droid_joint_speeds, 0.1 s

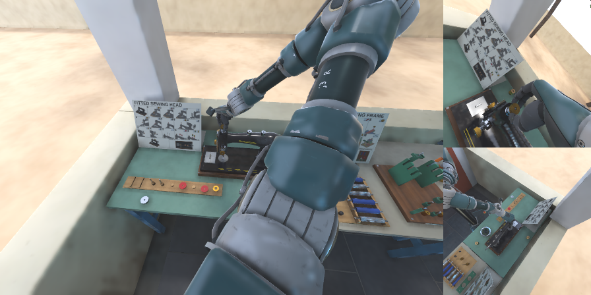R joints -1 121 -45 115 40 -22 99, 381 -524 304, 0 0 -100, 83 -55 0, 17, tips 15 30 124, 23 63 125, 5 61 125, -10 41 58, -22 41 52. Torso joints 840. Base. Head -57 50. Camera 93 -71 796, 35 -53 -77, -84 -55 0

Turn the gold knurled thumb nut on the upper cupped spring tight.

[-0.52, -0.29, 1.02, -0.02, 0.93, -1.76, 1.07, 0.98, 0.000, 0.000, 0.000, 0.000, 0.000, 0.000, 0.000, 0.000, 0.000, 0.000, 0.000, 0.000, 0.000, 0.000, 0.000, -0.006, 0.000, 0.002, 0.01, 0.00, 0.00]
